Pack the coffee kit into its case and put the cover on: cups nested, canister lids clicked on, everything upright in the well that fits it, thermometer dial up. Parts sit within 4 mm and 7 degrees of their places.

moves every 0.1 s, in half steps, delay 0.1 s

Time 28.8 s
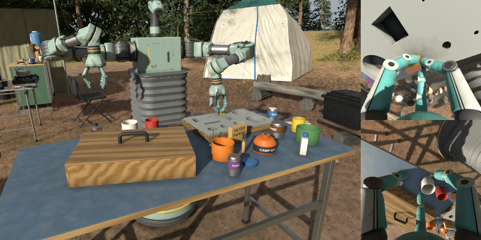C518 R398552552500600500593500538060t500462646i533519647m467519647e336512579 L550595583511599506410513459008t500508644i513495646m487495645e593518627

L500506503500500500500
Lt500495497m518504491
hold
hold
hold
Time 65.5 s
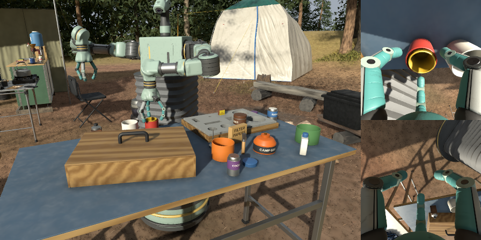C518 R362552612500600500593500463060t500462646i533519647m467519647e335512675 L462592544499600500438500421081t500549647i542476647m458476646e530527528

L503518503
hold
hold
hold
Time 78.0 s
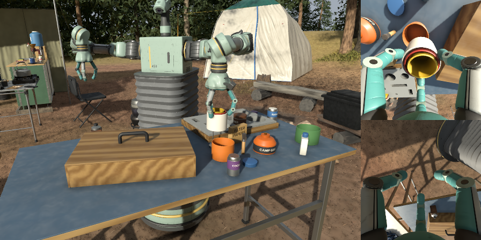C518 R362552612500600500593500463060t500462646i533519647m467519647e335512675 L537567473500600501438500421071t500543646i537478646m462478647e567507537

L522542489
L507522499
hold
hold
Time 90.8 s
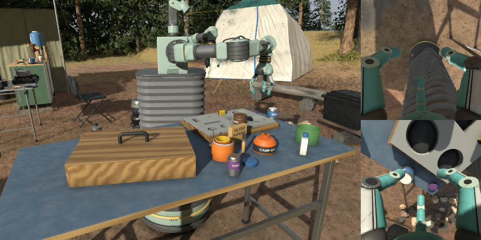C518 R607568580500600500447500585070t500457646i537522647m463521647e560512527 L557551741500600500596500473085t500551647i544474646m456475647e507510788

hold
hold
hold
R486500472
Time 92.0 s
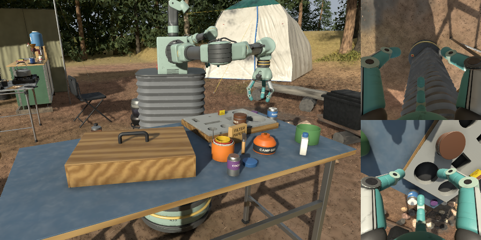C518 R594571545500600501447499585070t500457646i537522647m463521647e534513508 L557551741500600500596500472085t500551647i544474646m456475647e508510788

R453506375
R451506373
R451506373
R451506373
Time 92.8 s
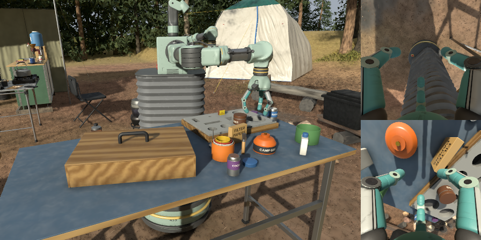C518 R580573505500600501447499585070t500457646i537522647m463521647e511516500 L557551741500600501596500472085t500551647i544474646m456475647e508510788

R453506375
R451506376
R450506374
R451506376
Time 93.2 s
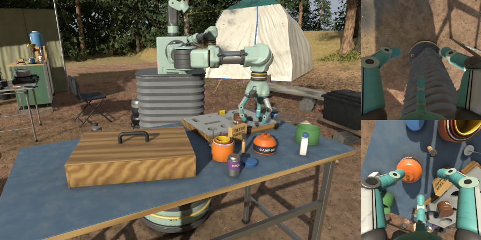C518 R571575481500600501447499585070t500457646i537522647m463521647e503517499 L557551741500600501596500472085t500551647i544474646m456475647e508510788

R452510377
R457532389
R463558405
R475590437
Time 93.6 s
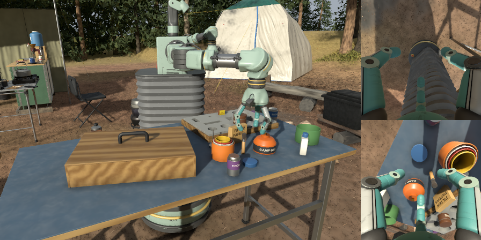C518 R564580461500600501447499585070t500457646i537522647m463521647e504518499 L557551741500600501596500472085t500551647i544474646m456475647e508510788

R484608466
R494604490
R496586498
R498552501
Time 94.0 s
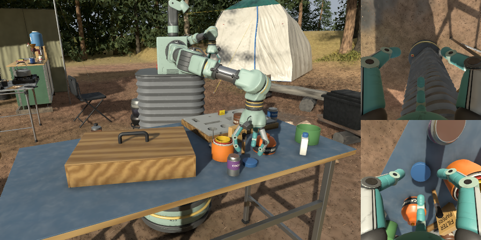C518 R562598457500600501447499585070t500457646i538522647m463521647e509521500 L557551741500600501596500472085t500551647i544474646m456475647e508510788

hold
hold
hold
hold
hold
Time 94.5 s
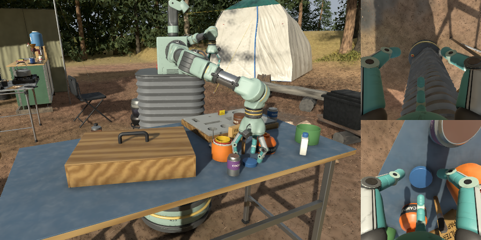C518 R562601457500600500447500585070t500457646i538522647m463521647e510522500 L557551741500600501596500472085t500551647i544474646m456475647e508510788

hold
R501496504
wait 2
R498496504
hold
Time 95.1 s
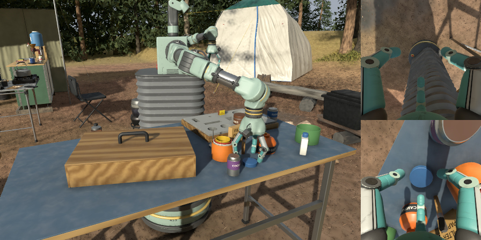C518 R562601457500600500447500585070t500457646i538522647m463521647e510522500 L557551741500600501596500472085t500551647i544474646m456475647e508510788

hold
R498510501
R500522503
R498534504
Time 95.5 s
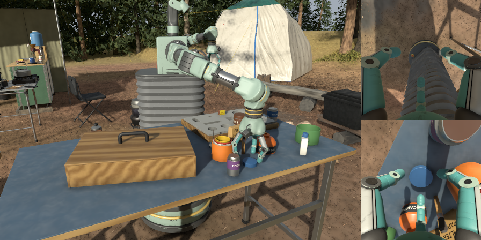C518 R562603457500600500447500585070t500457646i538522647m463521647e510523500 L557551741500600501596500472085t500551647i544474646m456475647e508510788

R498532504
R497520503
hold
hold
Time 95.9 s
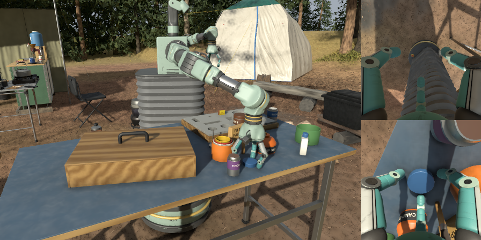C518 R562607458500600500447500585070t500457646i538522647m463521647e512524500 L557551741500600501596500472085t500551647i544474646m456475647e508510788

hold
R498498501t500504500i496498500m504498500
R498498501t500505500m505498500
Rt500505500i496497500m505497500
Rt500505500i495497500m505497500
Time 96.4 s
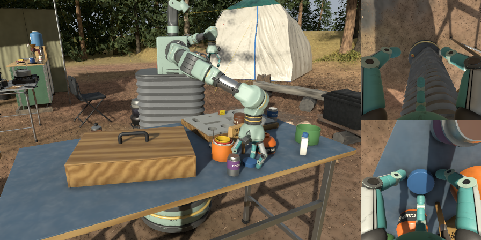C518 R562608458500600500447500585063t500461647i535520647m466520647e512524500 L557551741500600501596500472085t500551647i544474646m456475647e508510788

Rt500505500m505497500
Rt500505500i495497500m505497500
Rt500505500i495497500m505497500
Rt500502500i495497500m502499500
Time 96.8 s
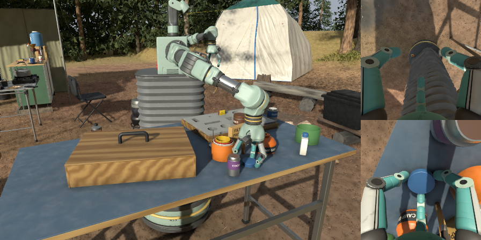C518 R562607458500600500447500585052t500467647i530517647m471516647e512524500 L557551741500600501596500472085t500551647i544474646m456475647e508510788

Rt500504499i494497498m506496498
Rt500512496i485491494m516491493
Rt500519493i476487489m524486488
Rt500520492i475486489m525486488
Ri476486489
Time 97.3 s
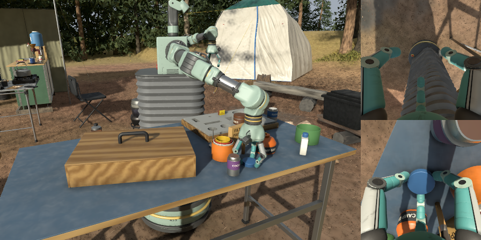C518 R562608458500600500447500585048t500468646i529517646m473515646e512524500 L557551741500600501596500472085t500551647i544474646m456475647e508510788

hold
hold
R498494501
R498490501
R498478501
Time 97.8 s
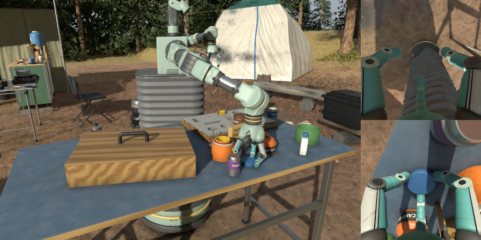C518 R562607458500600500447500585048t500468646i529517646m473515646e512524500 L557551741500600501596500472085t500551647i544474646m456475647e508510788

R498466501
R498458501
R498458501
R497470503
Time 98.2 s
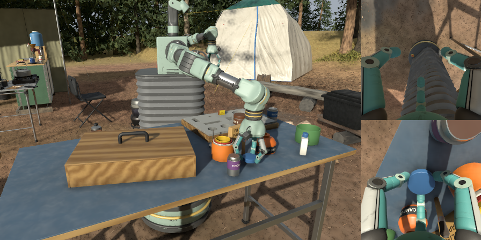C518 R562602458500600500447500585048t500468646i529517646m473515646e510522500 L557551741500600501596500472085t500551647i544474646m456475647e508510788

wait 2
R498496501
hold
R498490501
R498466501
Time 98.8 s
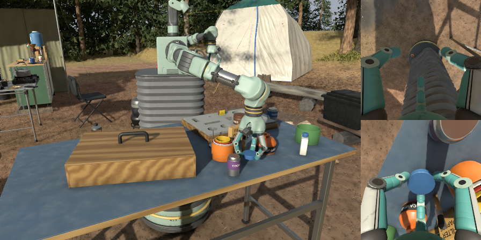C518 R562600458500600500447500585048t500468646i529517646m473515646e509522500 L557551741500600501596500472085t500551647i544474646m456475647e508510788

R500434503
R501400507
R506382519i476484489m524487490
R521394548
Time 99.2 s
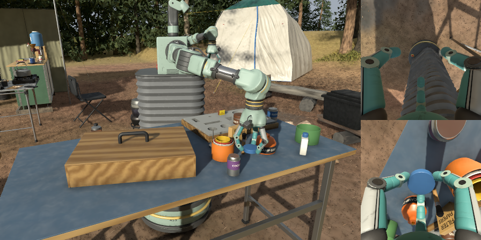C518 R563592458500600500447500585048t500468646i529517646m473515646e507520499 L557551741500600501596500472085t500551647i544474646m456475647e508510788

R537420579498500501500
R552454606
R559478618
R560492622
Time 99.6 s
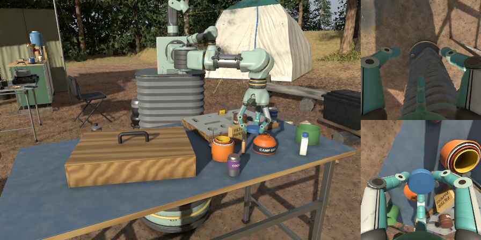C518 R569577471500600499447501585048t500468646i529516646m474516646e505517499 L557551741500600501596500472085t500551647i544474646m456475647e508509788

R560498625
R557498625
R560498625500500500500
R559496623e561496513 Le502500499
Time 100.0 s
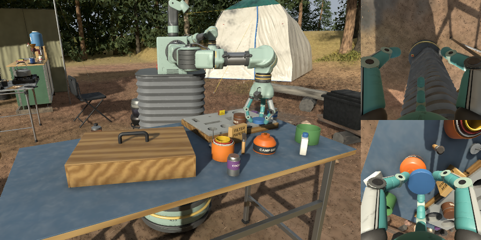C518 R580576492500600499447501585048t500468646i529516646m474516646e511518500 L557551741500600501596500472085t500551647i544474646m456475647e508510788

R560496625
R560496625
R560498625
R559498623
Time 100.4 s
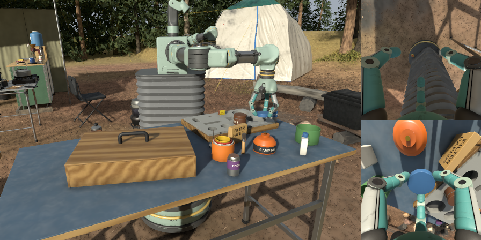C518 R589576510500600498447501585048t500468646i529516646m474516646e519517502 L557551741500600501596500472085t500551647i544474646m456475647e508510788

R560498622500500500500i475486488m522486489
R559498623
R560496622
R559496623
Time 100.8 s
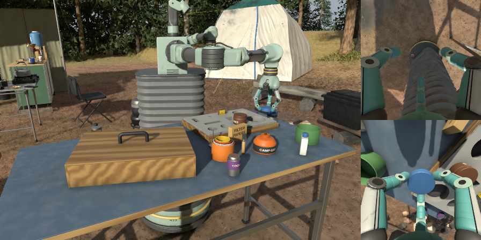C518 R599577531499600498447501585048t500468646i529517646m473515646e534518508 L557551741500600501596500472085t500551647i544474646m456475647e508510788

R559496623
R559498623500500500500
R560498622i477485489m523487489
R560498622
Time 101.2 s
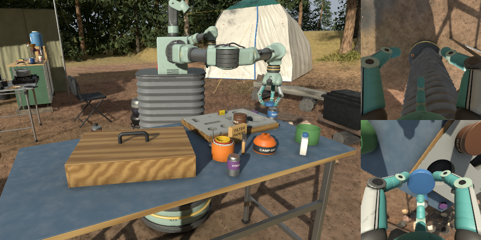C518 R611576555499600498447501585048t500468646i529517646m473515646e553519521 L557551741500600501596500472085t500551647i544474646m456475647e508510788

R560498622
R557508618500500500500
R552522609
R538542581
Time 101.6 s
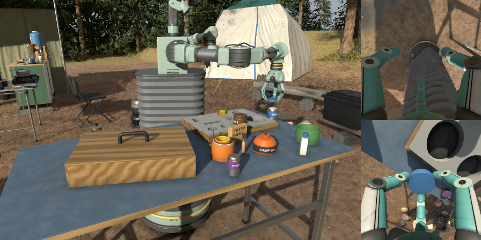C518 R622577575499600498447501585048t500468646i529516646m474515646e567520536 L557551741500600501596500472085t500551647i544474646m456475647e508510788

R522552550
R510542521
hold
hold
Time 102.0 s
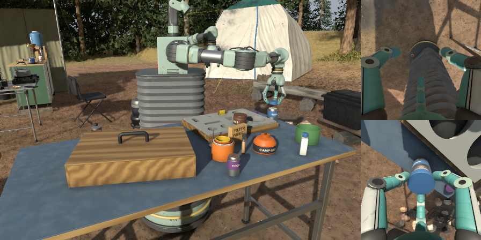C518 R626585584498600498447501585048t500468646i529516646m474515646e571524542 L557551741500600500596500472085t500551647i544474646m456475647e508510788

hold
hold
hold
hold
R496498495
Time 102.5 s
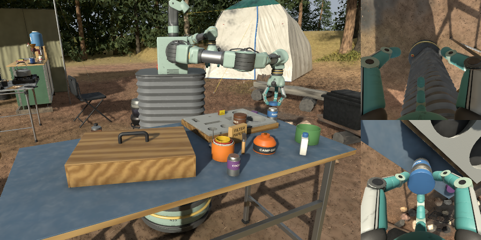C518 R626585584499600498447501585048t500468646i529516646m474515646e571524542 L557551741500600500596500473085t500551647i544474646m456475647e508510788

hold
R496498495
hold
hold
R496512498
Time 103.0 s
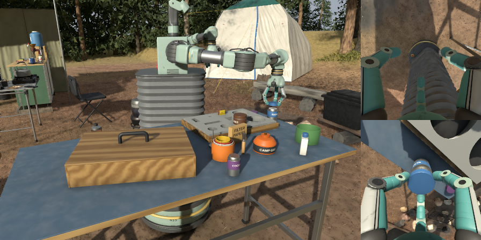C518 R626586584499600498447501585048t500468646i529516646m474515646e571524542 L557551741500600500596500472085t500551647i544474646m456475647e508510788

R496524501502500499500
R496532501
R497528500
R499524498
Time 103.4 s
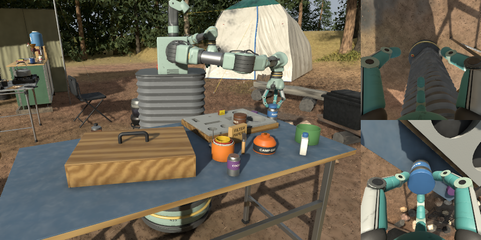C518 R626590584499600499447501585048t500468646i529516646m474515646e570527542 L557551741500600500596500472085t500551647i544474646m456475647e508510788

R499522498
R499524498
R496524498
R496520498
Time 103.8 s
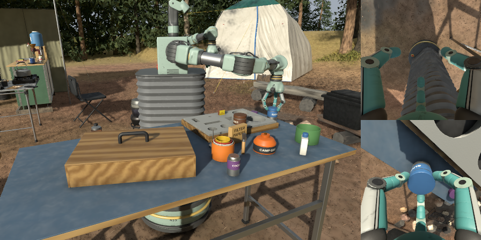C518 R626593584500600499447501585048t500468646i529516646m474515646e570529542 L557551741500600500596500472085t500551647i544474646m456475647e508510788

hold
hold
R497514497
R497502497m521487491
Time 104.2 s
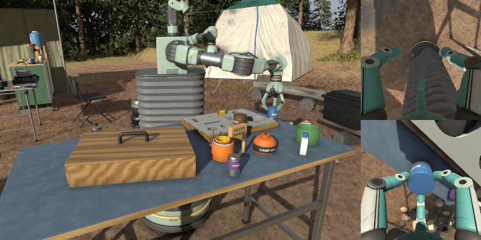C518 R626593584500600499447501585048t500468646i529516646m474515645e570530542 L557551741500600500596500472085t500551647i544474646m456475647e508510788

R496488495i475487490m523487489
R497472497
R497456497
R497440500
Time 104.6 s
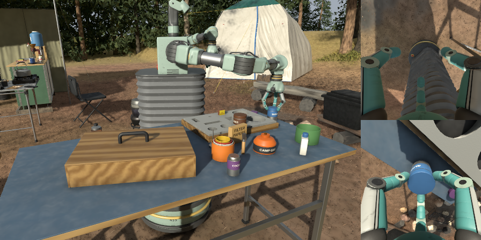C518 R626591584499600499447501585048t500468646i529516646m474515646e570528542 L558551741500600500596500472085t500551647i544474646m456475647e508510788

R494440500
R494454500
hold
hold
